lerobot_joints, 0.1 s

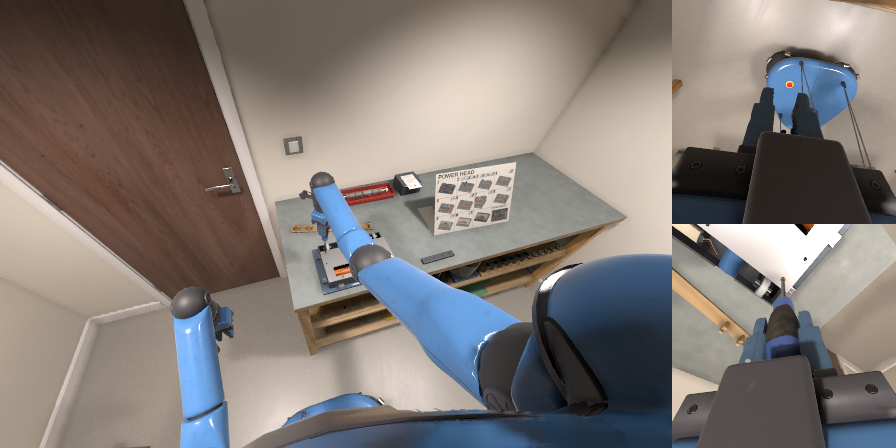R joints -7 46 50 0 -96 138, 683 -141 1055, 0 1 -100, -76 65 0, 30. L joints 3 -2 114 0 -112 -3, 414 235 1005, 0 0 -100, 0 -100 0, 22. Torso joints 844. Base. Head -16 49. Camera 105 -21 1767, 63 -18 -76, -28 -96 0
{"right_j1.pos": -6.9, "right_j2.pos": 46.2, "right_j3.pos": 49.6, "right_j4.pos": 0.4, "right_j5.pos": -95.7, "right_j6.pos": 137.7, "right_grip.pos": 32, "left_j1.pos": 3.2, "left_j2.pos": -1.8, "left_j3.pos": 113.7, "left_j4.pos": -0.1, "left_j5.pos": -111.8, "left_j6.pos": -3.3, "left_grip.pos": 23, "t1.pos": 843.6, "forward.pos": 0.0, "left.pos": 0.0, "turn_left.pos": 0.0, "pan.pos": -16.0, "tilt.pos": 49.1}

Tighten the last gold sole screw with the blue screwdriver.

{"right_j1.pos": -7.0, "right_j2.pos": 46.1, "right_j3.pos": 49.5, "right_j4.pos": 0.2, "right_j5.pos": -95.3, "right_j6.pos": 164.2, "right_grip.pos": 0, "left_j1.pos": 3.2, "left_j2.pos": -1.7, "left_j3.pos": 113.7, "left_j4.pos": -0.1, "left_j5.pos": -111.8, "left_j6.pos": -3.3, "left_grip.pos": 23, "t1.pos": 843.5, "forward.pos": 0.0, "left.pos": 0.1, "turn_left.pos": 0.0, "pan.pos": -15.9, "tilt.pos": 49.1}
